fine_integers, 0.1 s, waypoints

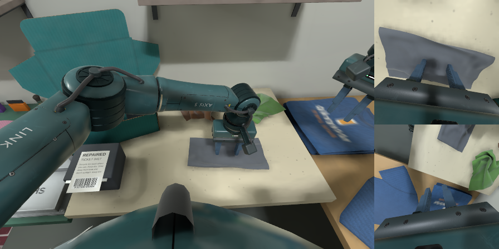R 404 -393 194, 1 1 -100, 83 55 1, 28. L 423 -147 17, 0 1 -100, 8 100 1, 50. Base. Head -3 48. Camera 108 -4 499, 67 -4 -74, -5 -100 0
40401,-39296,19411,14808,27681,120,2815,42334,-14722,1741,1186,31348,130,5019,0,0,0,-535,8376

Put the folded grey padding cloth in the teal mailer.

40467,-39327,19447,14935,27614,26,2815,42355,-14722,1394,1184,31349,131,5019,30,-47,0,-539,8304
